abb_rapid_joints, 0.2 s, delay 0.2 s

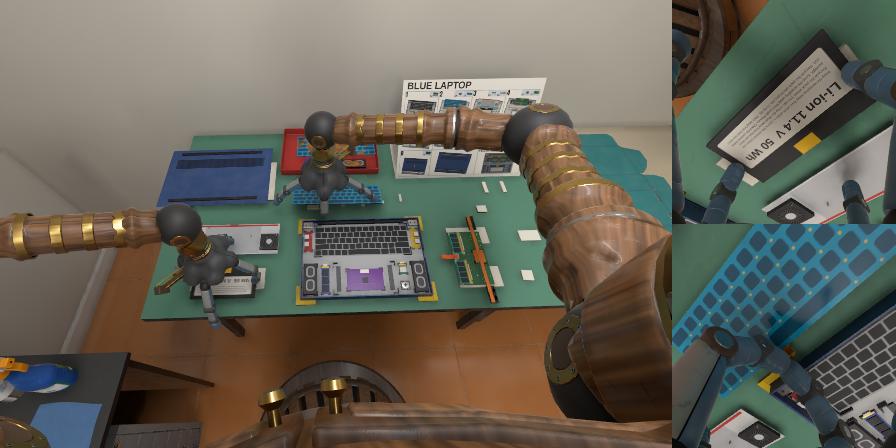R joints 33 73 -104 98 71 -78 -104, 648 -72 50, 0 2 -100, -99 13 0, 0, tips 0 -6 162, 150 0 153, 0 9 162, -140 0 161. L joints 57 83 -125 128 61 -68 -19, 462 228 31, 1 0 -100, 15 99 0, 143, tips 0 83 180, 116 0 177, 0 -80 179, -116 0 177. Torso joints 386. Base. Head -10 58. Camera 105 -11 816, 52 -9 -85, -17 -98 0
T_ROB_R: MoveAbsJ [33.0,73.2,-103.7,97.9,71.0,-78.3,-103.6], vmax, fine, tool0;
T_ROB_R: g_MoveTo 0.0;
T_ROB_R: Set_thumb [0.0,-6.1,162.5];
T_ROB_R: Set_index [149.8,0.2,153.5];
T_ROB_R: Set_middle [0.0,9.0,161.7];
T_ROB_R: Set_ring [-140.2,0.1,160.6];
T_ROB_L: MoveAbsJ [56.6,83.0,-124.7,128.4,60.6,-68.5,-18.6], vmax, fine, tool0;
T_ROB_L: g_MoveTo 142.7;
T_ROB_L: Set_thumb [0.0,82.7,179.8];
T_ROB_L: Set_index [115.7,0.0,176.8];
T_ROB_L: Set_middle [0.0,-79.6,179.1];
T_ROB_L: Set_ring [-116.1,0.0,176.7];
Set_torso [386.3];
Set_base [0.0,0.0,0.0];
Set_head [-10.0,58.1];

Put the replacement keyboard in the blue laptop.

T_ROB_R: MoveAbsJ [32.8,71.7,-104.7,96.1,69.7,-77.0,-104.5], vmax, fine, tool0;
T_ROB_R: Set_thumb [0.0,-0.4,158.2];
T_ROB_R: Set_index [141.9,0.2,158.8];
T_ROB_R: Set_middle [0.0,0.9,155.6];
T_ROB_R: Set_ring [-139.7,0.1,161.2];
T_ROB_L: MoveAbsJ [56.5,83.0,-124.7,128.4,60.6,-68.6,-18.4], vmax, fine, tool0;
T_ROB_L: g_MoveTo 127.2;
T_ROB_L: Set_thumb [0.0,50.8,176.0];
T_ROB_L: Set_index [115.6,0.0,176.9];
T_ROB_L: Set_middle [0.0,-33.3,170.6];
T_ROB_L: Set_ring [-115.8,0.0,176.8];
